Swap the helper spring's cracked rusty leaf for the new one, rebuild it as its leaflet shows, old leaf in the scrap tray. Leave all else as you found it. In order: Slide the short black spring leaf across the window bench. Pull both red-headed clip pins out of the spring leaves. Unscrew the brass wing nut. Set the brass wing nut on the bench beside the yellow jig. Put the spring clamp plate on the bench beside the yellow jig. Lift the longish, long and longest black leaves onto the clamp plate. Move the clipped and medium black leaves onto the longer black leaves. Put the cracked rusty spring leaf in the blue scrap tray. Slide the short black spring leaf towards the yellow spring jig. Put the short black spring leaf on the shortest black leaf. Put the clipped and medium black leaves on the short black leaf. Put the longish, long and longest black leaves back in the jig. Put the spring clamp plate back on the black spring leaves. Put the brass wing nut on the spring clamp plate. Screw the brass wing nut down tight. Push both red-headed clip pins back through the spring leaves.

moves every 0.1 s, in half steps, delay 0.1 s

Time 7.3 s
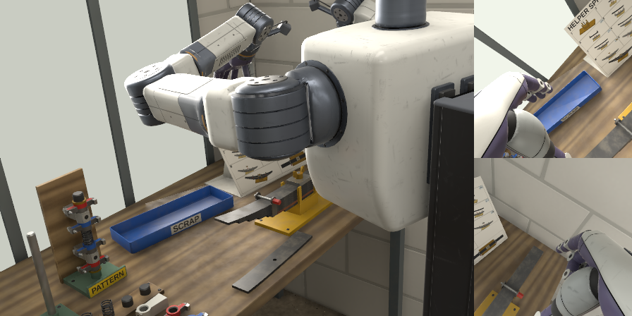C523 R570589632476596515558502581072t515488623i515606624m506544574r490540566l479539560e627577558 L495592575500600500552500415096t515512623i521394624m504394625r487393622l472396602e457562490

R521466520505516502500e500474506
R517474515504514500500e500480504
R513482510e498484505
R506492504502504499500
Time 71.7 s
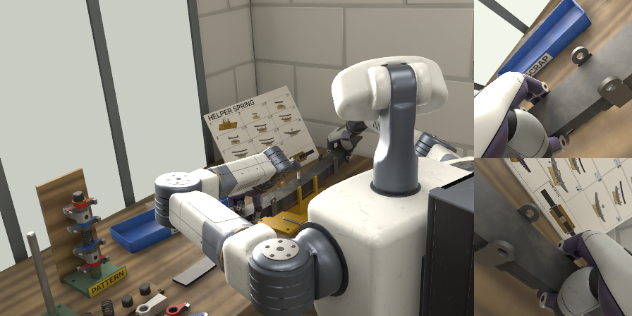C523 R576677664515596522425497566023t517525623i525566625m506560623r490542557l478541552e614637562 L492677569488599493568503427025t516477623i524433625m506441623r490457557l479459552e460619492

R499488496498500501500r500501499l500501499
hold
Lt502459483m499514494l500499499
hold
R500486494 L502488499
R500482494 L502484499
R499476492 L503478497
R499468492 L505470496
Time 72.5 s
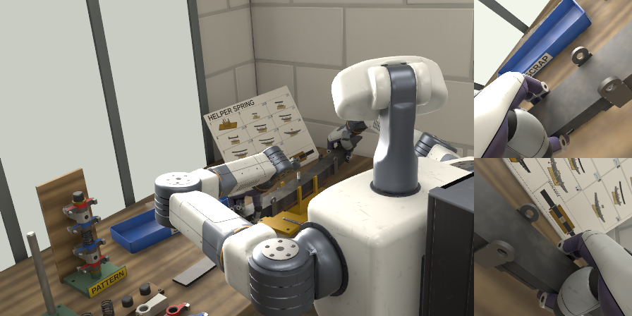C523 R576677664515596521425497566023t517525623i525566625m506560624r490543556l478542551e614637562 L492677569488599493569503427025t516477623i524433625m506441624r490457556l478458551e459619492

R498458490t503540483i495478492m499484492 L505460496
R498446488 L506450493t504459483m499517491
R498434488 L506438493
R499426487 L506428493
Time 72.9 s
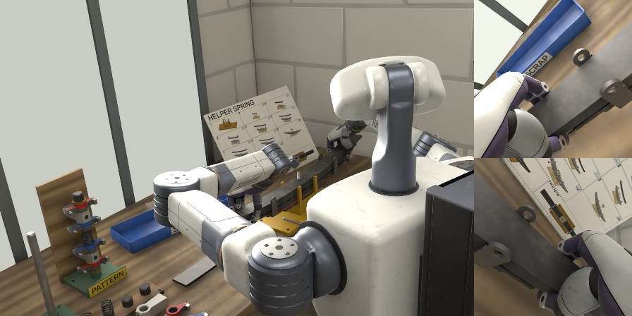C523 R576675664516597520425499566023t517525623i523566625m507560623r490543556l478542551e615635562 L492675569489599491569501427025t516477623i524432625m506440624r490457556l478458551e459617491

R499410486 L507408495
R497412486 L505410496e500460496
R496414484 L508416493e504464499
R498424484 L507424491e504470499
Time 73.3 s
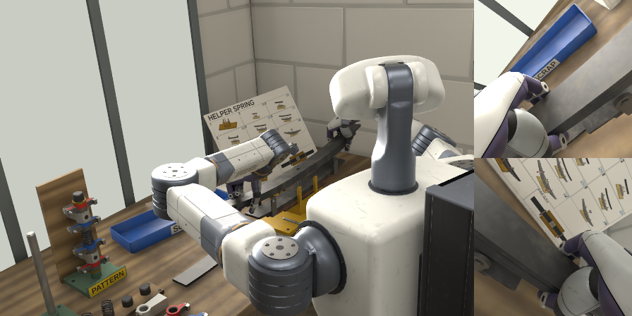C523 R576666664516597520425498566021t516527623i522566625m507561624r490543556l478542551e614631563 L492666570489599491569501427021t518473623i524432625m506440624r490457556l478458551e459613491

R503430486 L510430492t502463485m499517492e503470497
R508438482 L515434490e506470498
R524450473e538496494 L531448479e508476503
R544462464e561508487 L548460469e511480506
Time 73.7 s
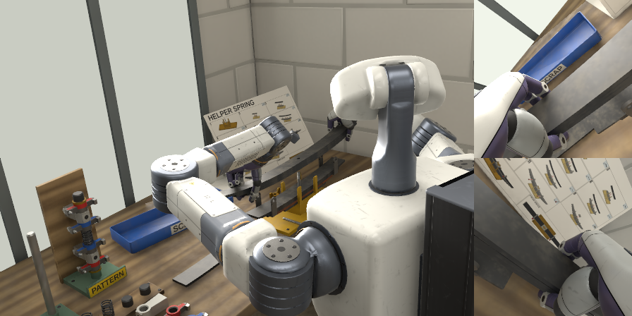C523 R577657663516597520425499566021t516527623i522566625m507561624r490543556l478542551e617628563 L493657569489599492569501427022t517473623i524432625m504440624r490457556l478458551e460608491

R558476456e574516480 L563470463e517488511
R564482454e579516476 L568476461e520492514
R564484454e575512473 L570480460e525494516
R562484455e570510471 L568482459e528494517
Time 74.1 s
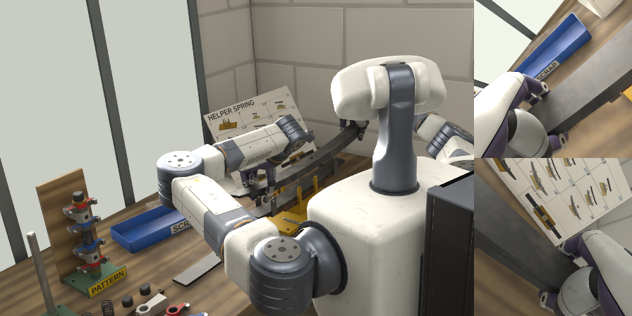C523 R589658657516597520425498566021t516527623i522566625m507561624r490543556l478542551e633632558 L505658563489599492568502427022t517473623i524432625m504440624r490457556l478458551e464609494

R554490457e563508469 L560488462e528496517
R549500460e555508470 L553496464e525502514
R534518467e542510475 L540514471e520512512
R518534476e529514480 L527530481e512520508
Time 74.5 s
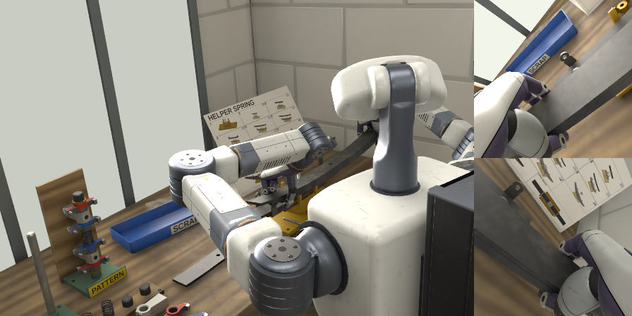C523 R601662651515597521425498566021t516527623i522566625m507561624r490543556l478542551e644635552 L517662557489599492568502427022t517473623i524432625m504440624r490457556l478458551e469611496

R506544483e518518485 L514542486e505526507
R502548484e513518489 L506544489e503530507
R502546482e511516489 L506544489e503548503
R504544481e509516490 L508542488
